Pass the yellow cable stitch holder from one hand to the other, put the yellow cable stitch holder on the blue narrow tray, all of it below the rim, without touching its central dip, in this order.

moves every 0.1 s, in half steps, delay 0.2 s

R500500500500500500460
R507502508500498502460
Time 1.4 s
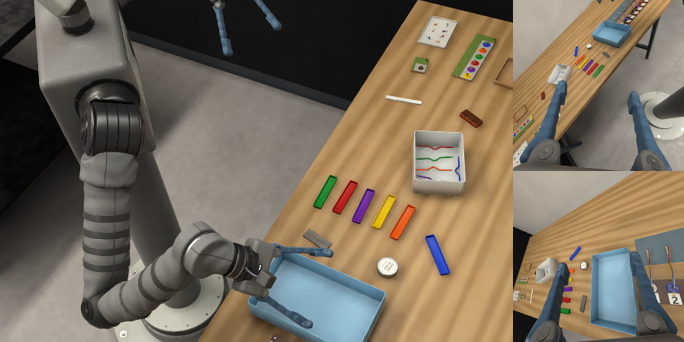C551 R500775399579562499465542416124e389792405 L471750553535564432410543493124e413759655

R519506523498498504460
R539514546496496508460
R558520570493492512460e562476462
R571524586491490515460e583464453
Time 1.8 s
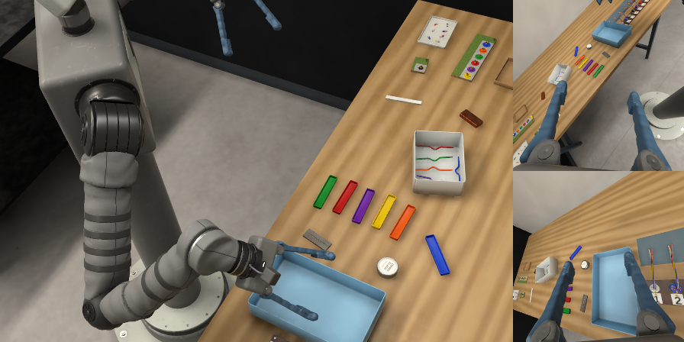C551 R504777403577564499465541415083e391791403 L471750553535564432410543493124e413759655

R576526595491490517460e599454450
R576526597491490517483e609444451
R576526597491488517500e619436457
R576526597491488517500e624430468
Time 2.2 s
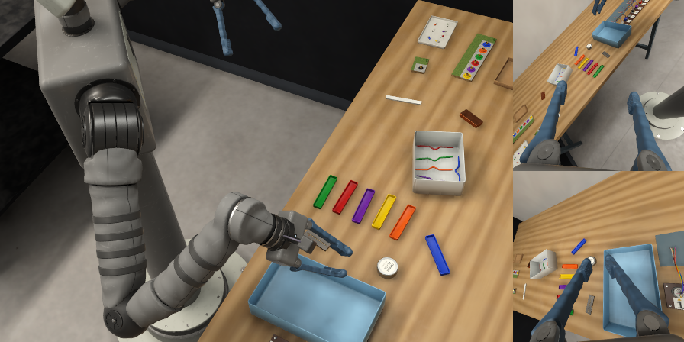C551 R517781420570571500467532411026e409783394 L471750553535564432410543493124e413759655

R576526597493488518500e631432484
R576526595493490518500e634448508
R576526593493490518500e632474540
R576526595493490518500e628502570
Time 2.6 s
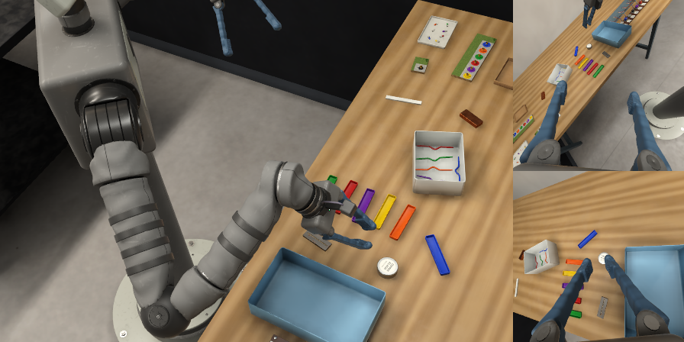C551 R530786436562578500470524408026e426773390 L471750553535564432410543493124e413759655

R578526599493488518500e621518592
R578526601493488516500e614520605
R578524601493488516500e605516613
R578524601491488515500e597508618
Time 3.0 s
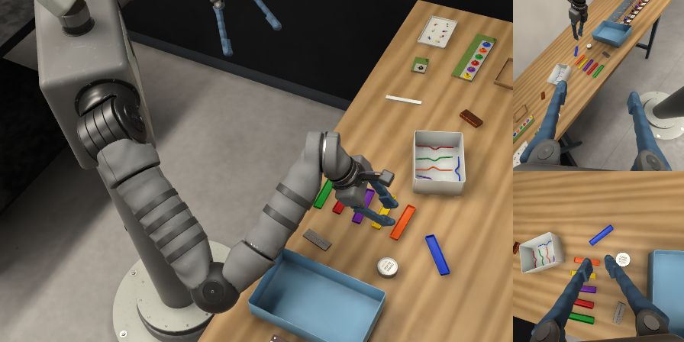C551 R545791455552586499473514405026e455772406 L471750553535564432410543493124e413759655

R578524601491488517500e591498624
R578524601493488518500e584490625
R578524601493488516500
R570530592493488514500
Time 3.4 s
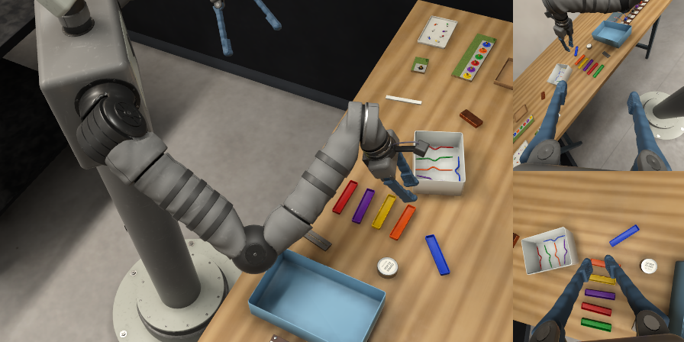C551 R558796470543590497478507403026e469773422 L471750553535564432410543493124e413759655

R559536580493490512500
R541538555496494508500
R522536531
R507528514
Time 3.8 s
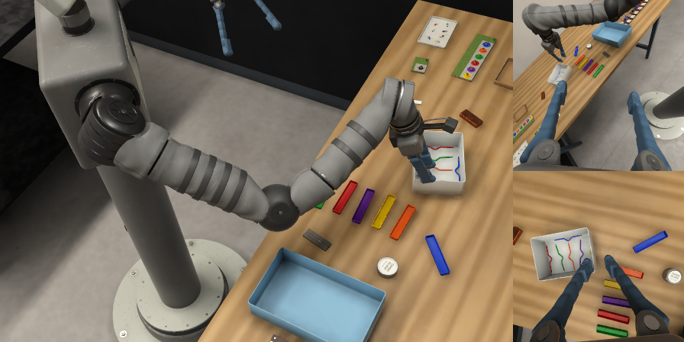C551 R570801486534594495484500401026e481768443 L471750553535564432410543493124e413759655

hold
R500506504
hold
hold
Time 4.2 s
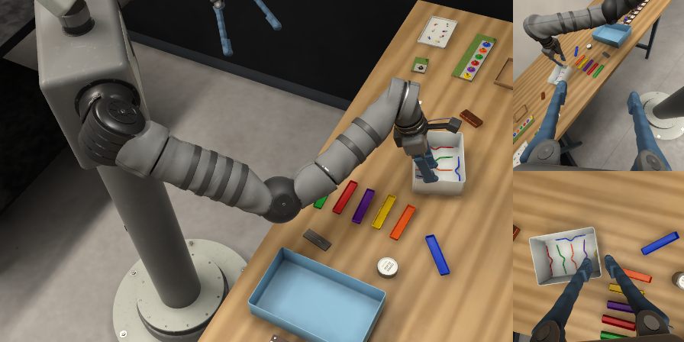C551 R572806488534594494485500401026e483768448 L471750553535564432410543493124e413759655

R504508498
R506518498
R510532497
R514542497
R514544497
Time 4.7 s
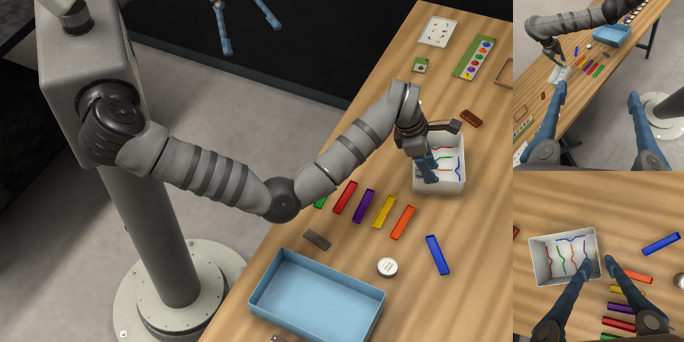C551 R573808488534594495485500401026e482768448 L471750553535564432410543493124e413759655

R514538497
R510528499
R508520498
hold
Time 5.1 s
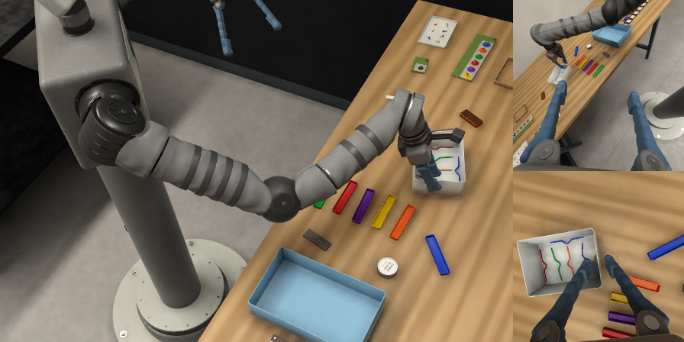C551 R575815488534594495485500401026e482769450 L471750553535564432410543493124e413759655

hold
hold
R500500500500500500474
hold
hold
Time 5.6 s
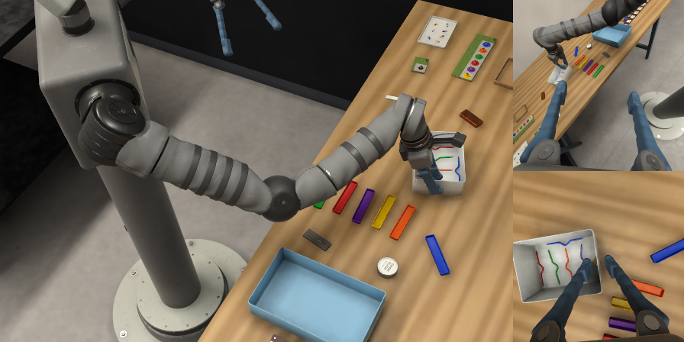C551 R576817488534594495485500401026e482769450 L471750553535564432410543493124e413759655

R500500500
hold
hold
hold
hold
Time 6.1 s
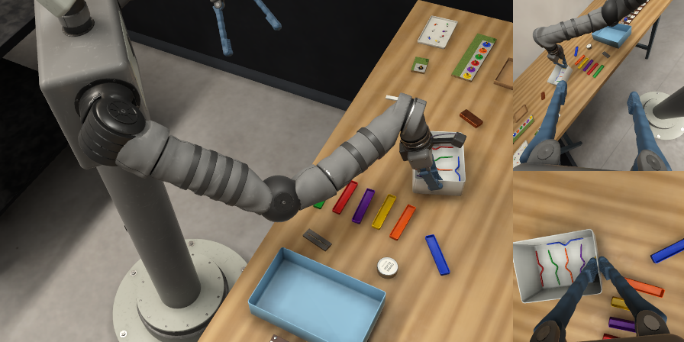C551 R576817488534594495485500401001e482769450 L471750553535564432410543493124e413759655

R494500504 L508504498500496504460
R486500507 L518510497497490510460
R473500514500498500500 L534518496497482516460
R463500520500496500500 L546524495497478522500
R452500529500496500500 L554528495496474526460
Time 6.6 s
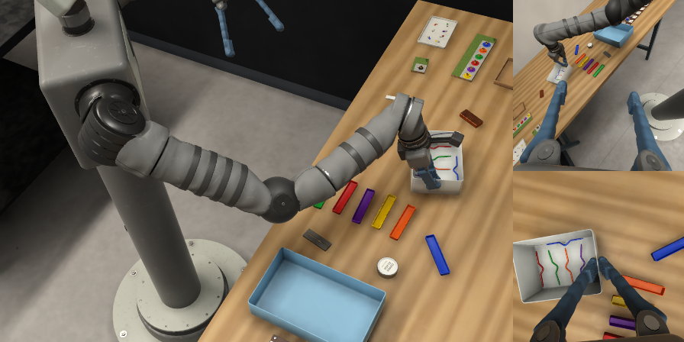C551 R574817488534594495485500401001e482770450 L473751553535565432409539490124e414759654

R444500533500494500500 L557530493496472528460
R436500536500494502500 L557530493494470526460
R432500534500494502500 L557528493494470526460
R430500534500494502500 L557528493496470526462
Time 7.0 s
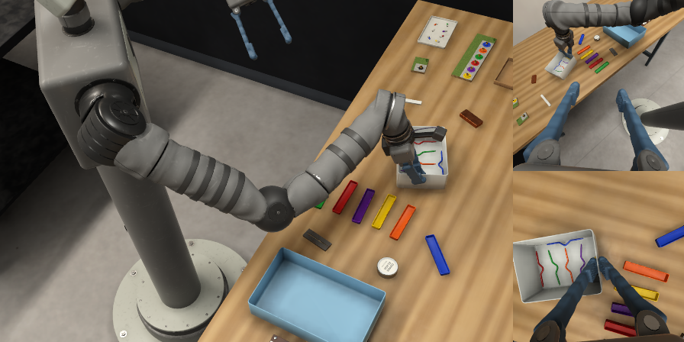C551 R565817494535594496488500401001e478774447 L483756552535569436406523474066e420760650

R430502532500494502500 L556528495496470526500
R428502530500494502500e474530494 L555530493496472528500
R428500530500494502500 L555530493494472528500
R428500528500494500500 L557528493494472526500e534506464
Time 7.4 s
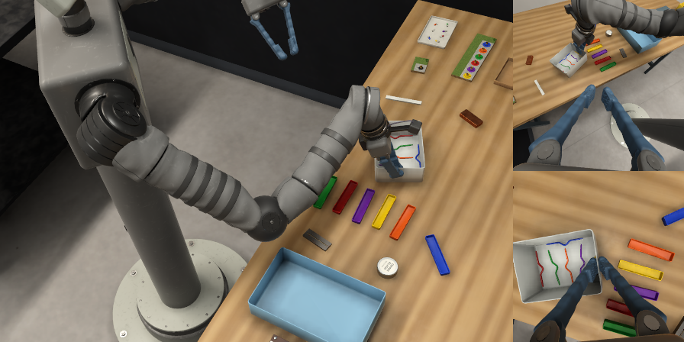C551 R551817500534594497492500400001e473781445 L494762551534573441411504454014e428760644

R432500524 L552528495497472524500e532506464
R439502522500496502500 L544524495497476520500
R449502519500496502500 L530516496499482514500
R461500514 L518508499500490508500
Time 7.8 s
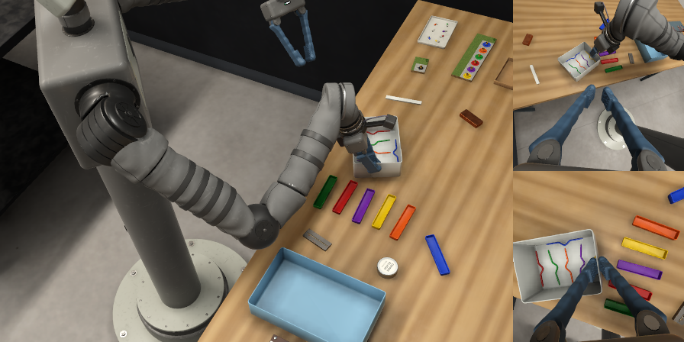C551 R538817505535594498495500400001e468785443 L504767550531577444421489440014e434761637

R473500508
R486500505500498500500 L502502500
R494500502
hold
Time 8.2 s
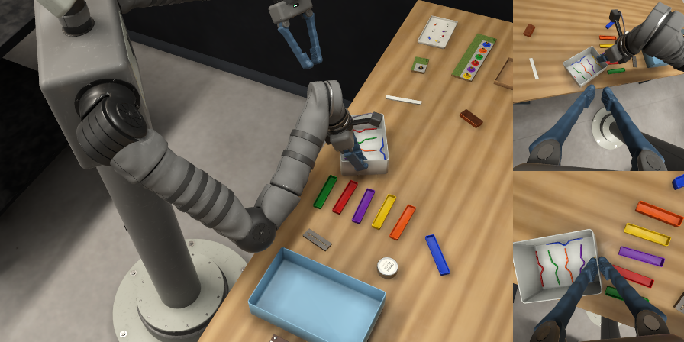C551 R532817507534594499496500400001e467786443 L506768550531578445424486437014e436761636

hold
hold
R500500500500500500512
hold
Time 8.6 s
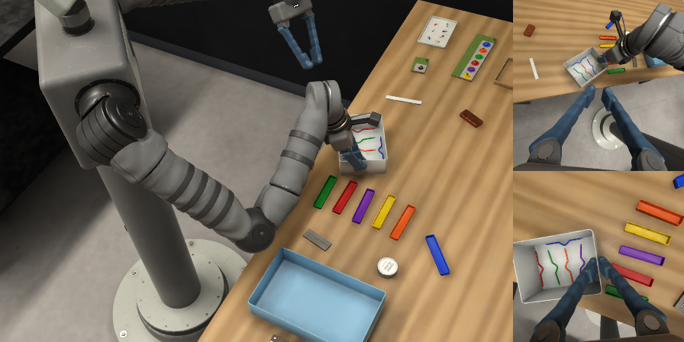C551 R532817507534594499497500400001e467786442 L506768549531578445424486437014e436761636

hold
hold
hold
hold
R500494500 L504502498500498502500
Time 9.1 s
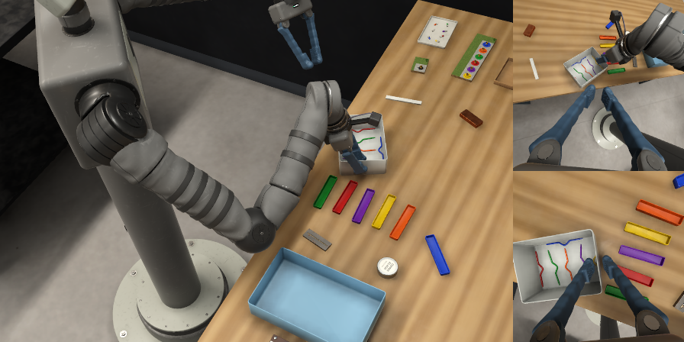C551 R532817507534594499497500400018e467786442 L506768549531578445424486437014e435761636

R500482500 L514508499498494506500
R502466500500498500500 L526516496497486514500
R504452500498494500500 L542526495497478520500
R508454500494486500500 L553532493496474526500
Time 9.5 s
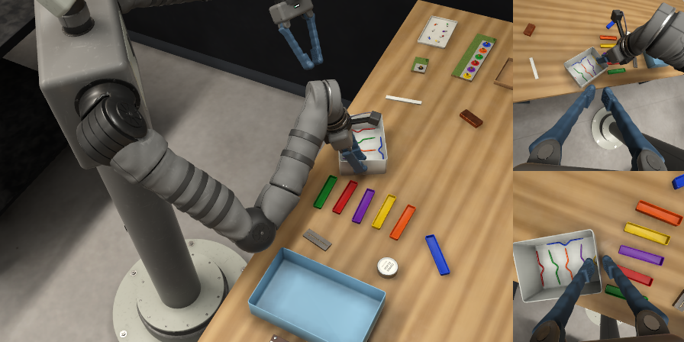C551 R532815507534594499497500400018e468785442 L508769549530578445426484435014e437761634

R512466503492476502500e518482507 L557536493494470528500
R514480505488466501532e513488509 L557536493494470528500
R516488505488462501500e509492509 L557536491494470528500
R518492505486460501500 L559536494496470528500
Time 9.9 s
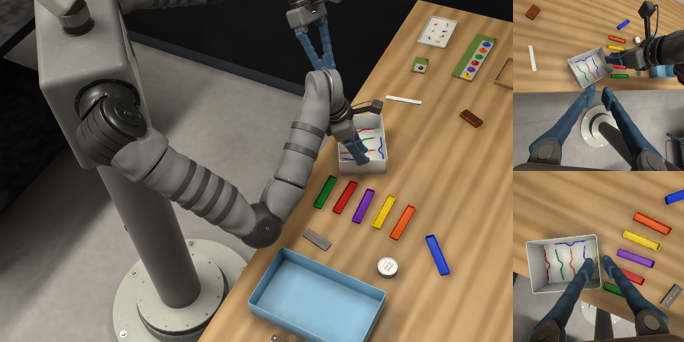C551 R534808507534594499508496400018e471782443 L517775548526581447441470425014e442760627

R518494503486460501500 L559536494496470528500
R518492503486458499500 L559534494496470526500
R518492503486458499500 L559534492496468526500
R518492503486460499500 L557536491496470526500
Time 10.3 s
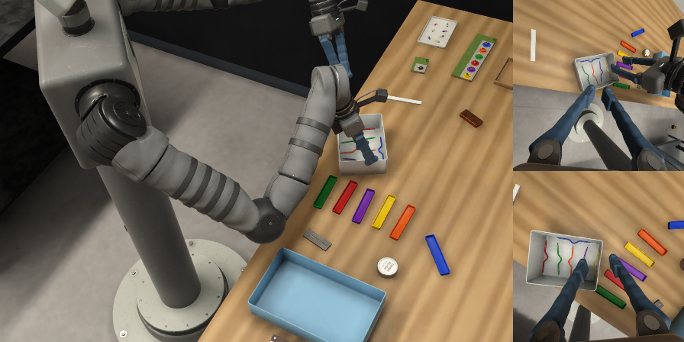C551 R536806508534594499530489405050e473780444 L526781547521584449460460418014e447759621

R518492505488460499500 L555538493496472526500
R518492505488460499500 L544536495497476520500
R518492503486460499500e508494506 L530530496497482514500
R518492503486460499500e507494508 L516520499
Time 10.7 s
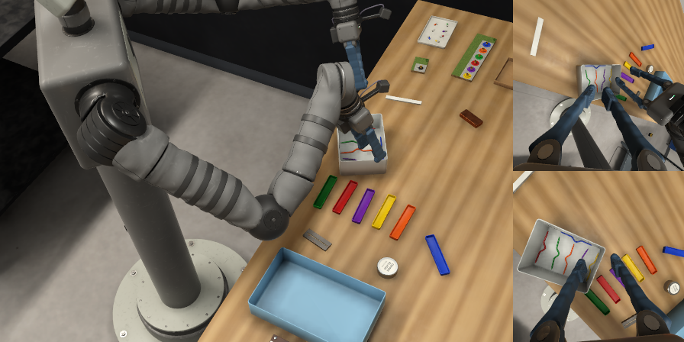C551 R540805509535594500556480419050e475777445 L538788546514585450486452414014e455754608

R516492505486460501500e507492508 L508510500500496502500
R516494505488460501500
R516496503488462499500
R514502503490468499500
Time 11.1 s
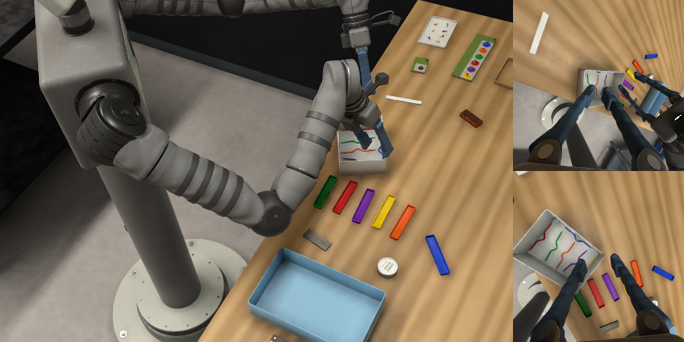C551 R543803509534594501572474436050e476776446 L541792545513586450493450413014e456754606

R510506503492478500500
R506508502496488500500
hold
R500502500
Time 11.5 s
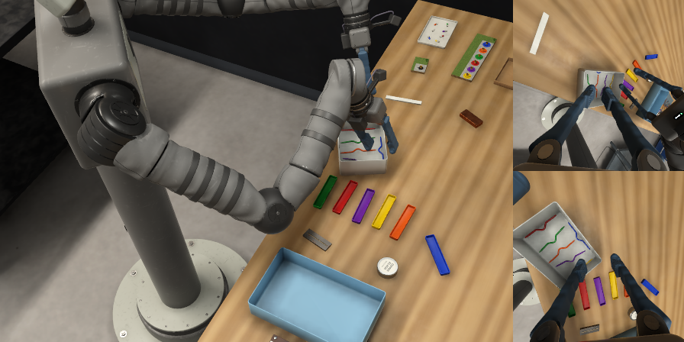C551 R545804510534594501584470454050e478775447 L541792545513586450493451413014e456754606

hold
hold
R504512498
R508524496
R512544497
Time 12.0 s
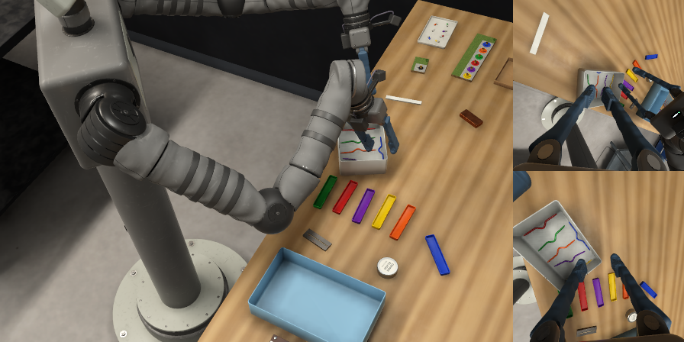C551 R546804510534594502585470456050e477775447 L541792545513586450493451413014e456754606

R516556495
R520564495
R522560493
R518548495
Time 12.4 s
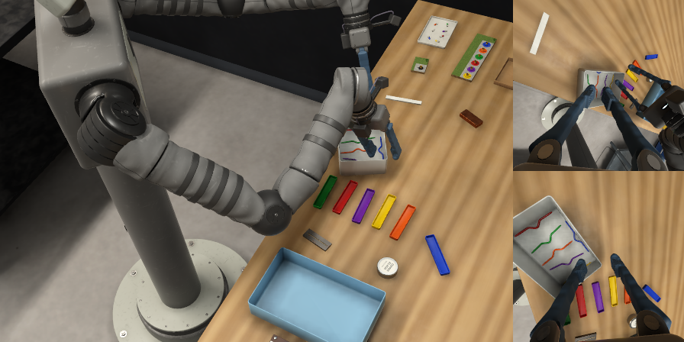C551 R548811509534594501585470456050e476777447 L541792545513586450493451413014e456754606

R514536497e492512506
R508524498
R504518498
R502510500
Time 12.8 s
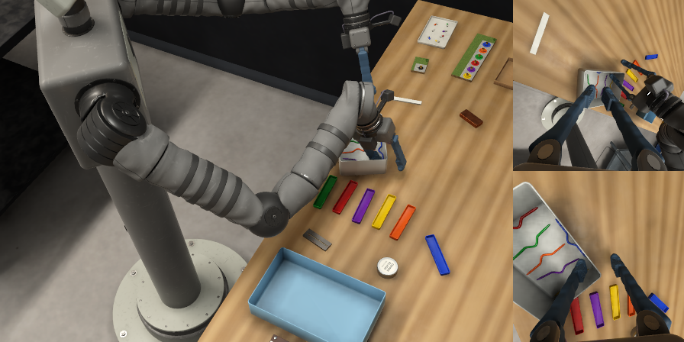C551 R551821508534594501585470456050e474780448 L541792545514586450493451413014e456754606

R500508500
hold
hold
R500504500
R500502500
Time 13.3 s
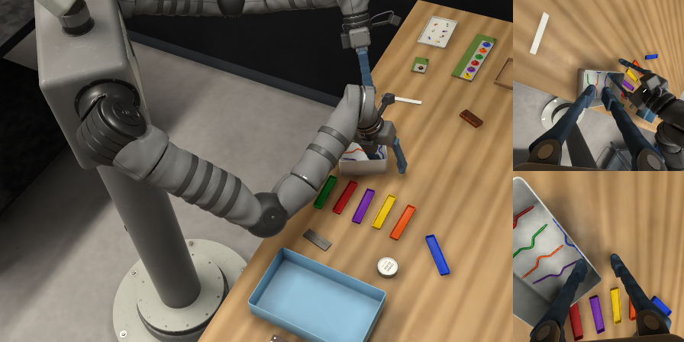C551 R552822509534594502585470456050e474780448 L541792545513586450493451413014e456754606

R500500500
R500498498
R502496496
R502498494
R502498494
R500500494
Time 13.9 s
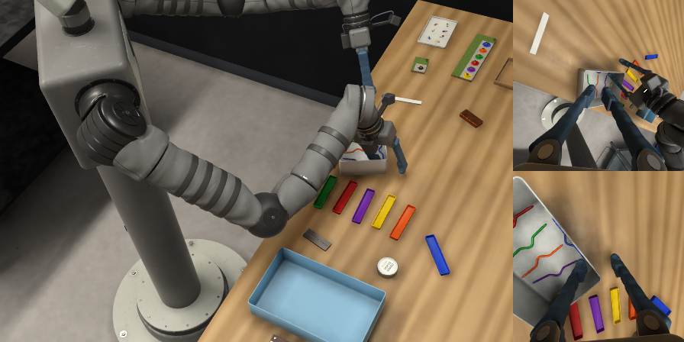C551 R552822508534594502585470456050e474780447 L541792545513586450493451413014e456754606

R500500496
R500502498
hold
hold
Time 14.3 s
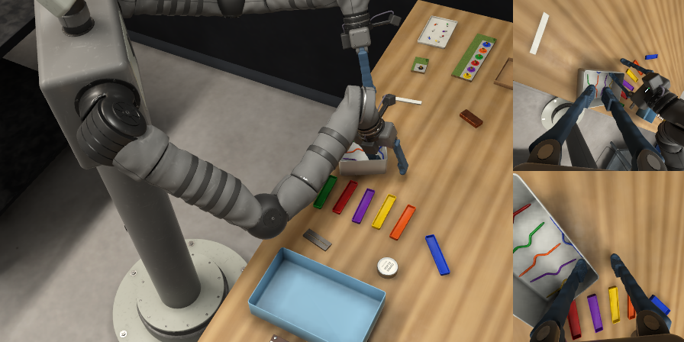C551 R552822507534594502584470456050e474780447 L541792545513586450493451413014e456754606

R500498502
R498492504
R498488504
R498488502
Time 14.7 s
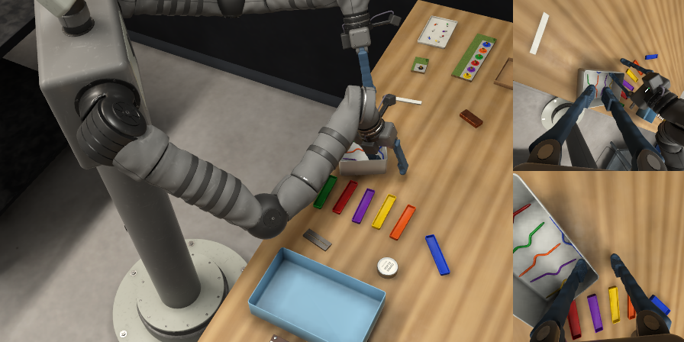C551 R552822507534594502584470456050e474780447 L541792545513586450493451413014e456754606

hold
R500496500
hold
hold
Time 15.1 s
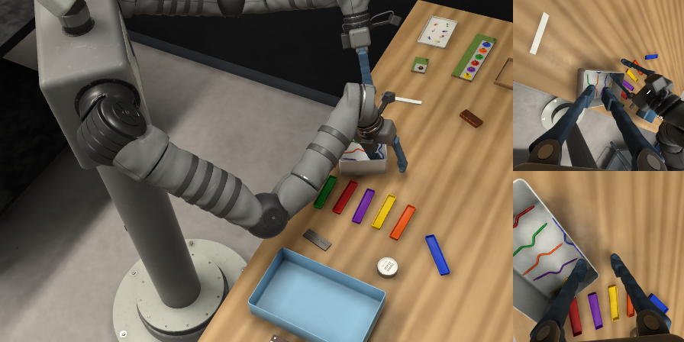C551 R552820508534594502585470456050e474779447 L541792545513586450493451413014e456754606

hold
R494486502
R488468503
R478444507500498502500
R467430510498494504500
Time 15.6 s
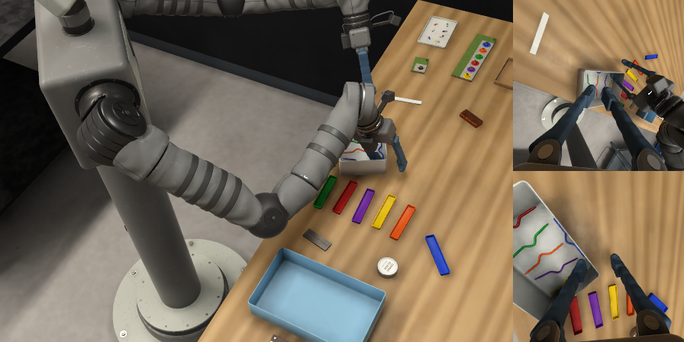C551 R551819508534594502584470456050e474779447 L541792545513586450493451413014e456754606

R455438513498486508500e512484501
R445458515495480514500e510486501
R435480518495472520500e508488498
R429492518493468524500e510484497
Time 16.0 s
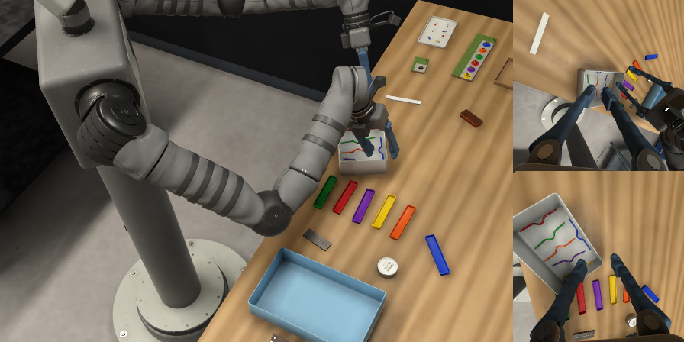C551 R543807510531595503589472463050e477776446 L541792545513586450493451413014e456754606

R419502513493464524500
R415506507495464524466
R418516503495468524500
R428524500495472520500
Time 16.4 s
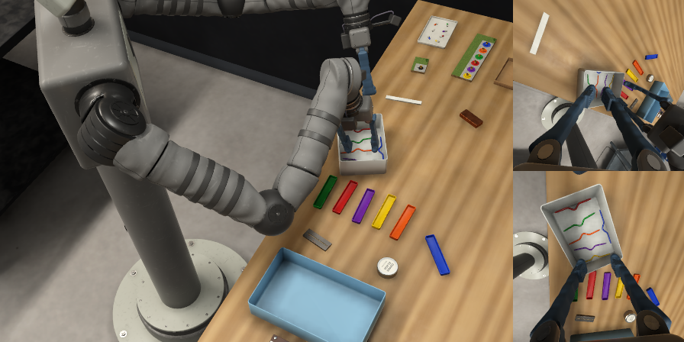C551 R529806513518598504597483483050e478774444 L541792545513586450493451413014e456754606

R448536499497482514500
R470548498498490508500e478532503
R490556497
R496560500
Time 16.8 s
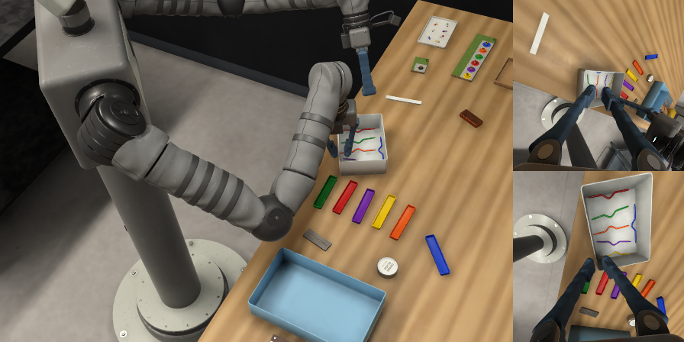C551 R519812512508600503600492496016e476776441 L541792545513586450493451413014e456754606

R500550498
R498538498
R500520500500500500500
hold
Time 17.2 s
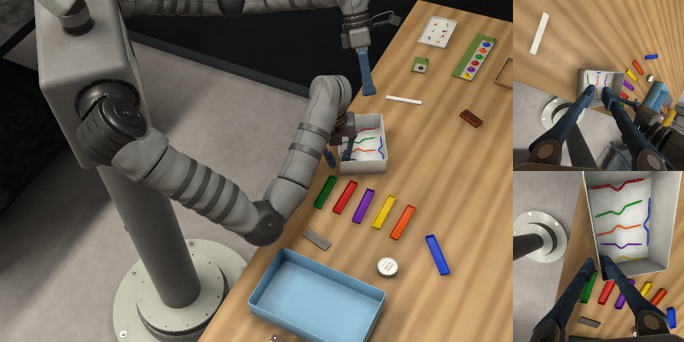C551 R519821512507600503600493497016e471782443 L541792545513586450493451413014e456754606

hold
hold
R500504500 L499506488500498500500
R500508500 L498514474
R498512500 L495524452500498502500e500520468
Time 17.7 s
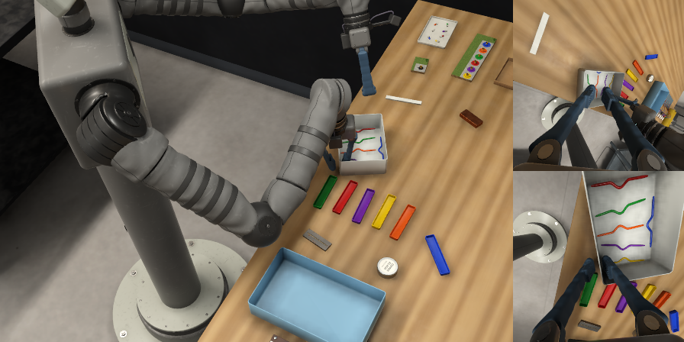C551 R519822512507600503600493497016e471783444 L541792545513586450493451413014e456754606

R498514498 L494532436500498502500e502518462
R498514498 L493536425500496502500e502514460
R500512500 L495540426500496502500
L494538430
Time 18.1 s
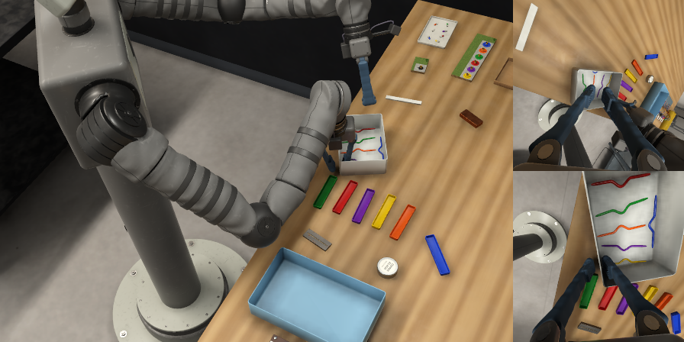C551 R518824512507600503600493497016e469784444 L540796536513586450495450413014e456757599

L496538438
R500504502 L499536452500498500500
R500504504 L502536468
R498504506 L503534478
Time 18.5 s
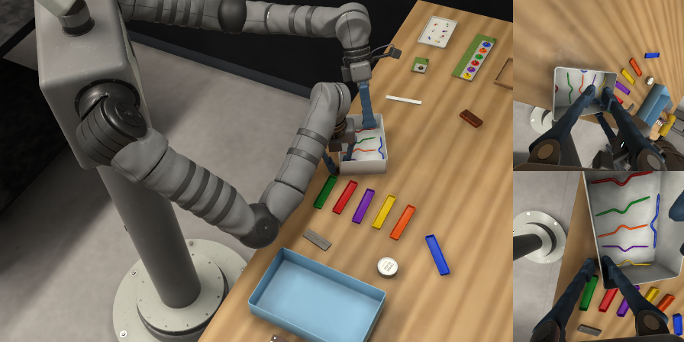C551 R518825512507600503600493497016e469784444 L539803524513586450497450413014e456760592

R498504506 L505534482
R498504506 L503534482
L505534484
R500504504 L503528486
